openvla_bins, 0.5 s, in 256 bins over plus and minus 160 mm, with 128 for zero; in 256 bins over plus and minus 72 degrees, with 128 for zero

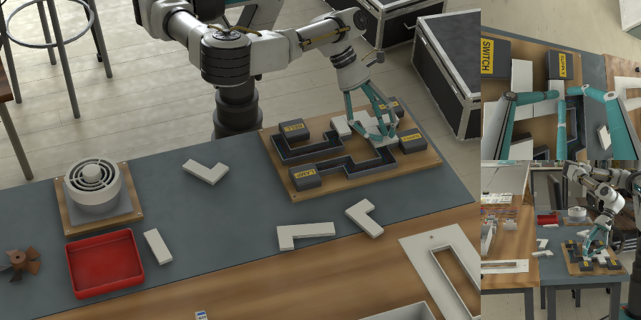R 349 -62 1941, 49 82 28, -24 44 -86, 15, tips 0 -10 196, 17 10 199, -10 8 197. Camera 1372, -3 -72 -70

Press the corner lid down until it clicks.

129 128 128 128 128 128 58 128 119 129 128 128 128 122 130 129
